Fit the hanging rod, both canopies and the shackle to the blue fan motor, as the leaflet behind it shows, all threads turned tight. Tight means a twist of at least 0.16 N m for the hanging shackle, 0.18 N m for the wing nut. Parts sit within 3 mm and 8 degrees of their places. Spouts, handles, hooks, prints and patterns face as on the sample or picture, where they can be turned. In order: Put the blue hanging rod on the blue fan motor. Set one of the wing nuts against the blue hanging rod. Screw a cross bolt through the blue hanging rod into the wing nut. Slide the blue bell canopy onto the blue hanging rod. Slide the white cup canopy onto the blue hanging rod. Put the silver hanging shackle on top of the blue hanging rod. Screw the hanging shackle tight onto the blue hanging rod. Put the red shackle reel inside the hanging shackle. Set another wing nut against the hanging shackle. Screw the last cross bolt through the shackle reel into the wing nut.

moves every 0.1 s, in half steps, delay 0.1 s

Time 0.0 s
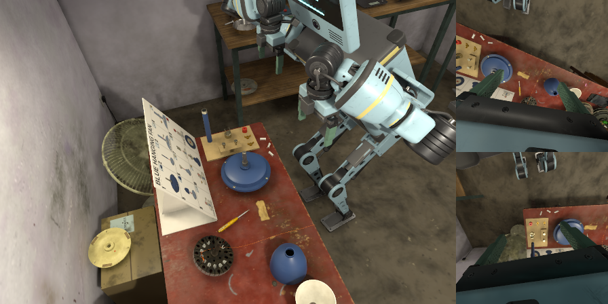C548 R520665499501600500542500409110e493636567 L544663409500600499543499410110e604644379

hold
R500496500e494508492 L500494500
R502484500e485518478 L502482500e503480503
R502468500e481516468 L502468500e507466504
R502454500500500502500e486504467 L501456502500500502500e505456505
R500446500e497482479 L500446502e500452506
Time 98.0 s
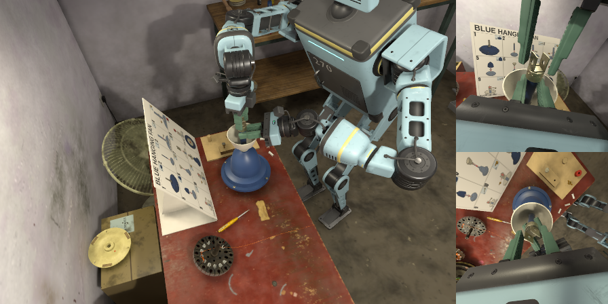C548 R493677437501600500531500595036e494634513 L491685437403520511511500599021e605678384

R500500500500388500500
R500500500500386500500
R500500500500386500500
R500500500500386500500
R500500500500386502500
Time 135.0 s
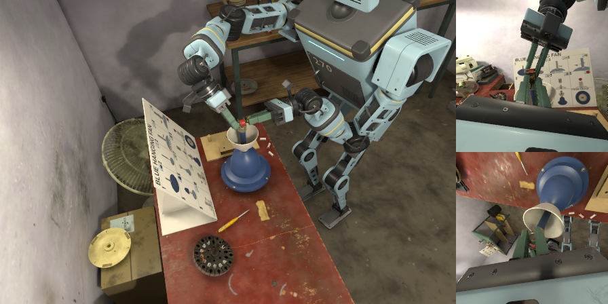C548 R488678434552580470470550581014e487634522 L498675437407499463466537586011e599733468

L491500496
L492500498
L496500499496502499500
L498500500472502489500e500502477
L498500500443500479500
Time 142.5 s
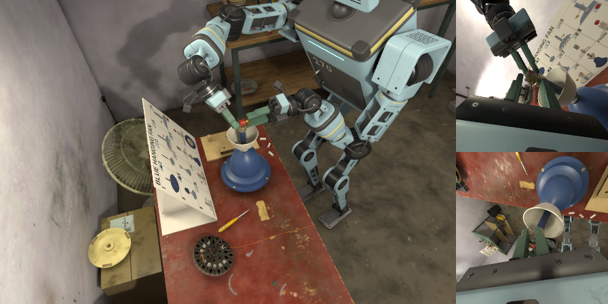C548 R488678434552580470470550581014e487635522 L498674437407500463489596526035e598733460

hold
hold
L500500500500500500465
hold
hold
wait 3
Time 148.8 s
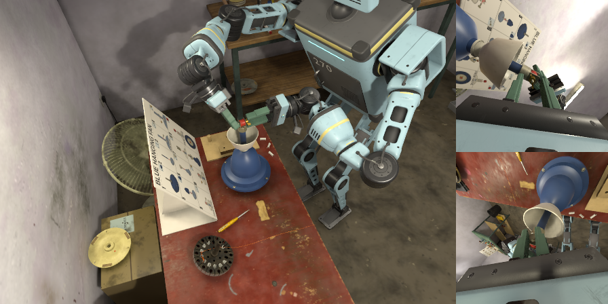C548 R488678434552580470470550581014e487634522 L497674438407500464518413454035e592699400

L502500500611500543500e520572551
L502502500611500543500
L500498500611500543500e515570568
L500498500609500543500
L500500500609498543500e512564588
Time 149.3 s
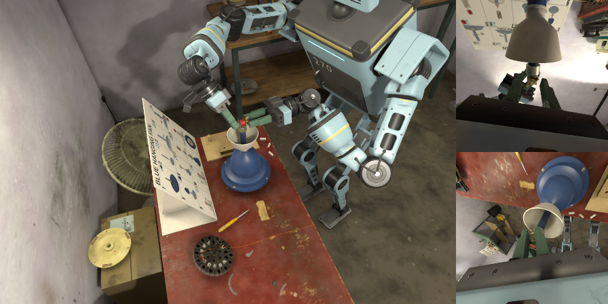C548 R488678434552580470470550581014e487635522 L497674437407500464536494407035e596715412

L500500500611498543500
L500500502611500543500e510552604
L500500502609500543500
L500500500609500543500e504534619
L500500500607498542500e501524622
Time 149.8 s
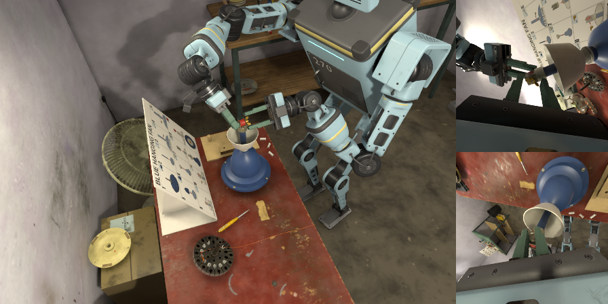C548 R488678434552580470470550581014e487634522 L497674437407500464518586453035e598730439

L500500500596498537500
L500500500575500530500
L500500500543500517500
hold
hold
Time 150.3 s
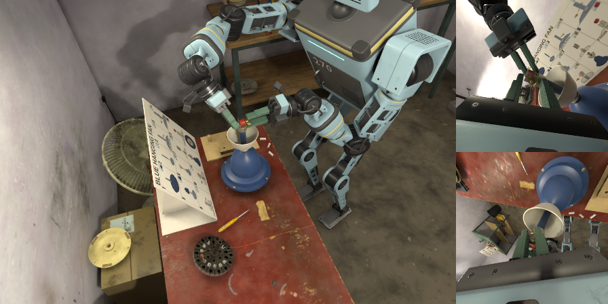C548 R488678434552580470470550581014e487634522 L497675437407500463490596526035e598733465

hold
L500500500498500500465
Le500502492
hold
hold
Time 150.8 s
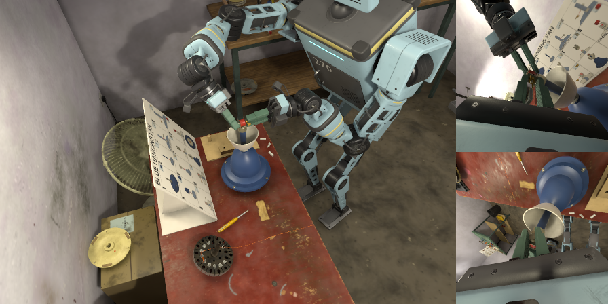C548 R488678434552580470470550581014e487635522 L497675437407500463489596526011e598733465

hold
hold
L500500500496500499500
L500500500474500489500
L500500500446500478500e505500433
L500500500417500468500
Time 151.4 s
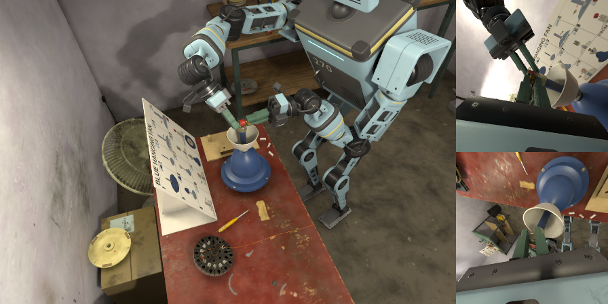C548 R488678434552580470470550581014e487635522 L497674437407500463495599513011e598733462

L500500500400500462500e502484379
L500500502393502458500
L500500500391502457500e495460375
L500500502391502457500
L500500502389500457500e490442394
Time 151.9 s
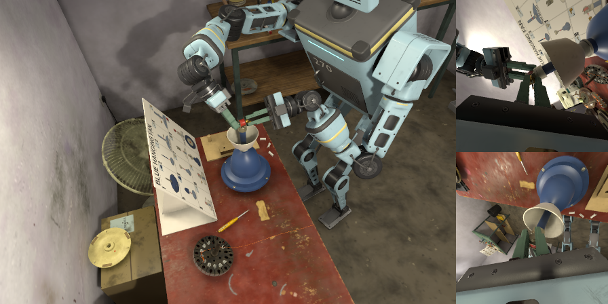C548 R488678434552580470470550582014e487635522 L497674437407499463528564429011e598728432

L500500502389500457500
L500500500391502457500e488432412
L500500500391502457500
L500500502391502457500e483426431
L500500502391500457500
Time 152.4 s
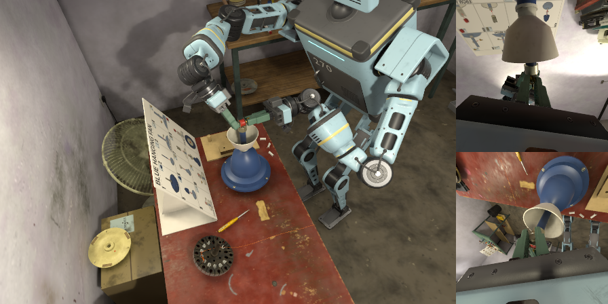C548 R488678434552580470470550582014e487635522 L497674437407499464534462414011e595711408

L500500502391500457500e482424450
L500500502391500457500
L500500502389502457500e481424462
L500502502389502457500
L500500500389500457500e480422474
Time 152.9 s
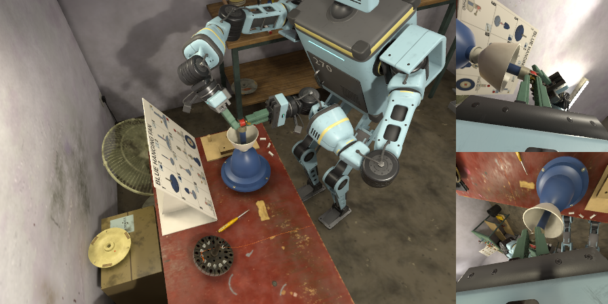C548 R488678434552580470470550581014e487635522 L497674438407499464504400492011e590691395

L500500500389500457500
L500500500389500457500e479422484
L500500500389500457500
L500500502391500457500e474418495
L500500502391500459500
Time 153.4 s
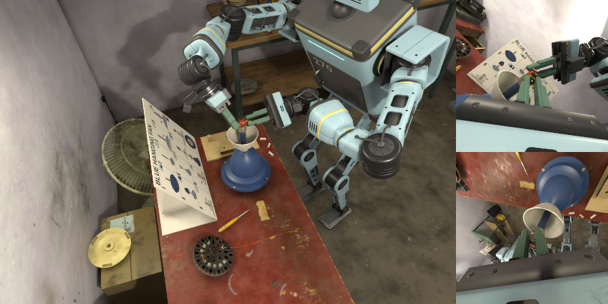C548 R488678434552580470470550581014e487634522 L497674438407500464470447579011e584670390

L500500502389502459500
L500500500389500457500e477416510
L500500500393500458500
L500500500410500464500
L500502500433500472500
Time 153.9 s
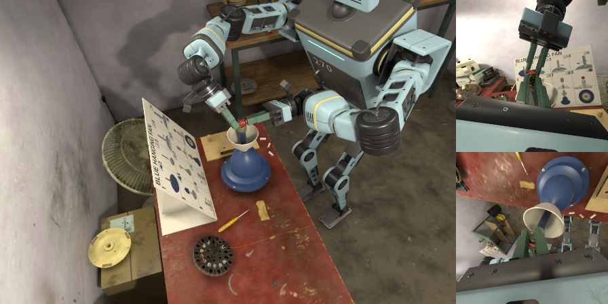C548 R488678434552580470470550581014e487634522 L497674438406499465469549582011e578648392

L500500500455500482500e488458513
L500500500471500491500
L500500500485500494500
hold
hold
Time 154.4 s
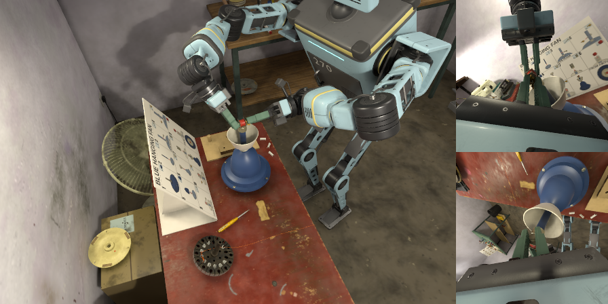C548 R488678434552580470470550581014e487635522 L497675438406500465477575562011e575639395

R500500500500500500510
R500500500500500500508
hold
hold
hold
R494500499
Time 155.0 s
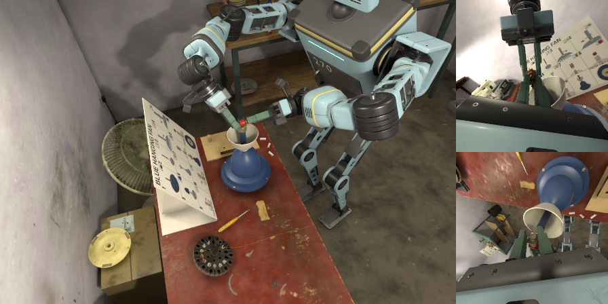C548 R488678434552580470470550581022e487635522 L497675438406500465477575562011e575639395

R490502498500502502500
R488502497497512512500
R490502498492522523500
R492502498490528532500
R494502499489530534500
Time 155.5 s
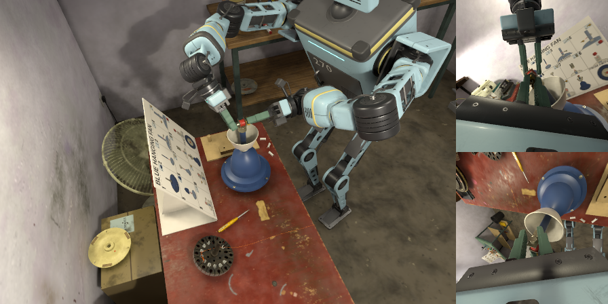C548 R486678433542583464473550582022e485631527 L497675438406500465477575562011e575639395

R498500500491526529500 L500500500
R498500501493520521500
R498500501495512511500
hold
hold
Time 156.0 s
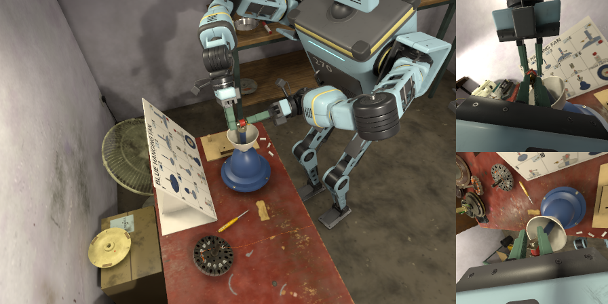C548 R485678433514586452479550584022e486619536 L497675438406500465477575562011e575639395

R502500500500500500487 L499500498500512502500
R506500501 L499502496500522502500
R508500502 L501502496500516500500
R506500500 L499502498
R506502500 L492502498
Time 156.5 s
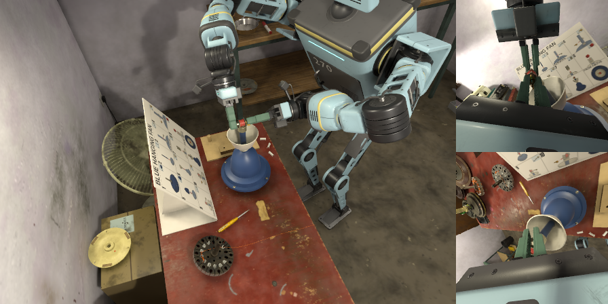C548 R486678433513586451479550584008e486618536 L497674438403499474482574564011e580638392

R510500501500498498500 L487502495
R518502501 L481502493
R525502500503496497500 L475502492
R529502501 L471502491494500499500
R532502502 L470502488488500497500
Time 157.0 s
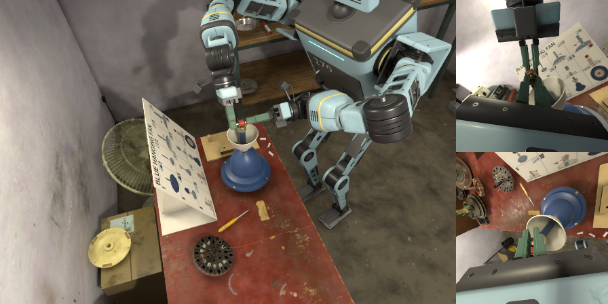C548 R486678433512586451479550584008e486618536 L496674438403499475483574565011e580638392

R534502503 L468502488477500494500
R535502501502494492500 L470502488465498491500
R535502501 L471502486457498489500
L469502486455498490500e487490511
L469502486461498492500e490496508
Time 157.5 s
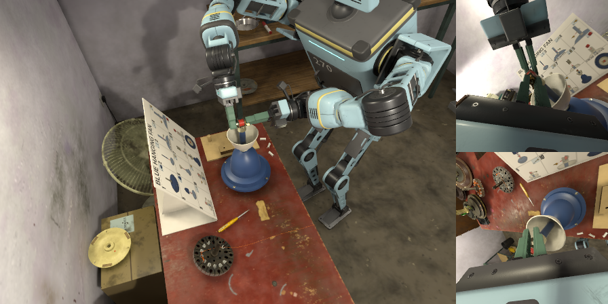C548 R485678433512586451479551584008e486618536 L496675438403501476489587548011e579633394

L471502484470498494500
L471502486480498497500
hold
R529500499 L477502486
R523500500503496495500 L483502487
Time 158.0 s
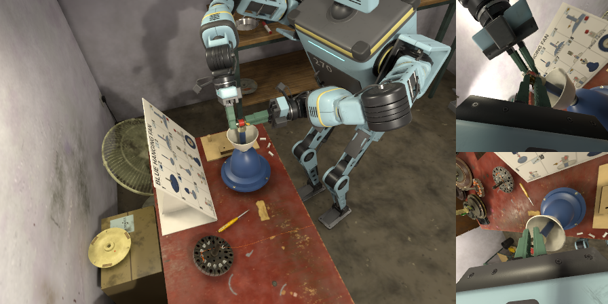C548 R485678433512586451479551584008e486618536 L496675439403501476494595530011e579632395

R517500498 L490502491
R511500499501498496500e503496497 L496502493
R504500499500498498500 L497502495
R500500498 L497502495
L499502496
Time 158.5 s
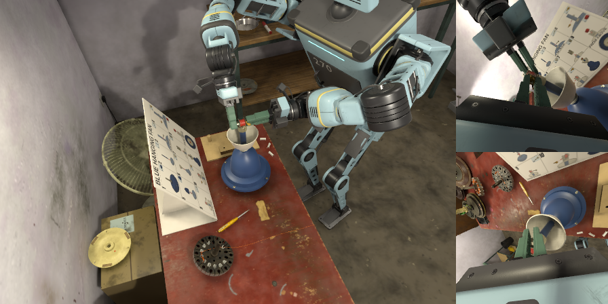C548 R486678433512587452478550584008e486618536 L497675438403500476493596529011e579632395

hold
hold
R494498500500500500523 L501502496500498500529
R486494505
R477490519 L503502497
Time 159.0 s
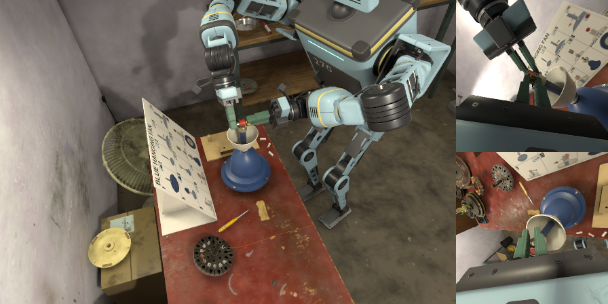C548 R485678433513587452478550584018e486618536 L497675438403500475493596528018e579632395

R470486538 L502500500
R463480563 L503500503
R460478583 L503500503
R464480590 L513500505e506516491
R470482583 L525500506e515532483
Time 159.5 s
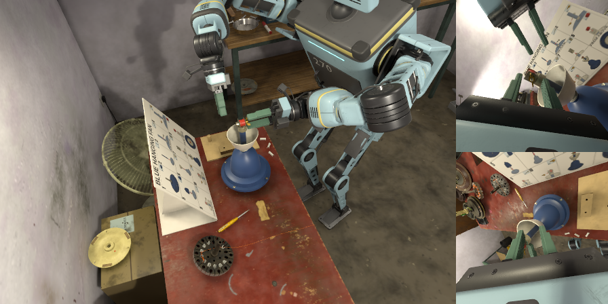C548 R476673448513587452478550584031e483617548 L498675438403500475493596528040e579632394

R480486563 L535502509
R488492540 L541500510
R493496519 L537500509
L529502507
L515500504
